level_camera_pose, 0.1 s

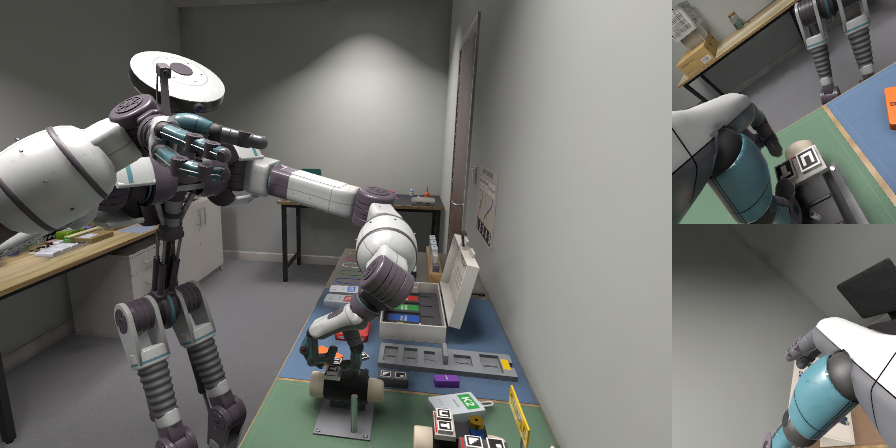R -136 32 604, 97 18 -15, -18 13 -98, 119, tips 21 -14 152, 30 130 154, 6 130 155. L -7 521 838, 1 100 1, 99 0 -15, 19, tips 24 -30 133, 25 -85 135, 9 -54 89. Base. Camera 626, 0 22 97, 100 0 0
R466508401597518485482513402119t500500500i500500500m500500500 L498630460501600501599500485019t500500500i500500500m500500500 B500500500

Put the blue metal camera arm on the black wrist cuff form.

L498630460501600501599500485018t500499500i500499500m500500503
